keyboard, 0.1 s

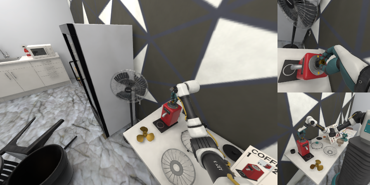R 280 474 569, -1 100 1, -7 -1 100, 13, tips 15 34 123, 24 62 125, 6 62 125, -10 41 57, -21 40 52. Base. Camera 725, 0 57 82, 100 0 0

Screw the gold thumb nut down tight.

> w1 e11 x13
